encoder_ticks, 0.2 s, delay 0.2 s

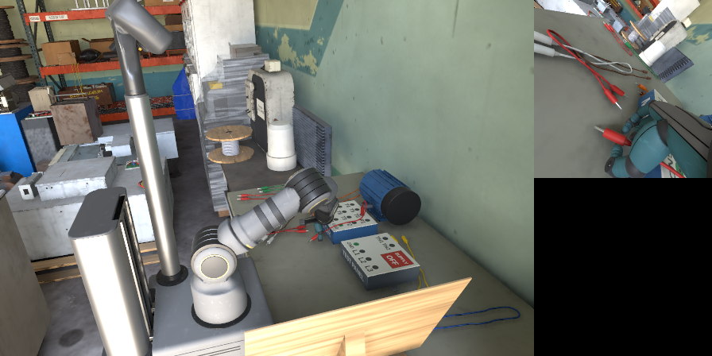R joints 6 57 49 97 -28 18 -36, 439 330 18, 2 -1 -100, 20 98 -1, 12, tips 14 22 90, 14 56 91, 5 37 62. Torso joints 585. Base. Camera 42 -734 764, 19 89 -41, 97 -23 -6
2113,2694,2600,3147,1732,2248,1641,12,14,22,90,14,56,91,5,37,62,585,0,0,2048

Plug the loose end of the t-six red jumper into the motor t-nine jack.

2114,2693,2601,3148,1732,2248,1641,4,14,26,90,15,48,91,5,37,62,585,0,0,2048
